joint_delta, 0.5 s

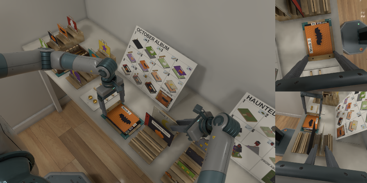R joints 44 42 -33 86 -91 90 -62, 640 -259 130, 1 61 -79, 100 -1 0, 30. L joints 53 24 -66 105 -119 99 -20, 541 56 49, 0 -10 -99, -100 1 0, 109. Torso joints 759. Base. Camera 170 -423 922, 47 41 -78, 70 -71 5

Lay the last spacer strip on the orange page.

L492499494491490487493496 B500500500
